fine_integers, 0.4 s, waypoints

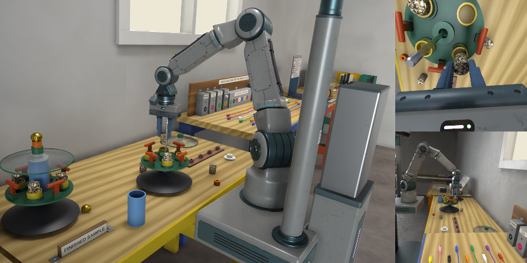R 512 -26 179, 0 0 -100, 95 30 0, 27. Base. Camera -296 884 570, 56 -78 -29, -80 -60 7
51160,-2611,17858,18498,25341,15,2698,0,0,0

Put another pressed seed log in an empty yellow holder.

50860,-2316,16767,18498,25361,37,2386,7,-1,-1
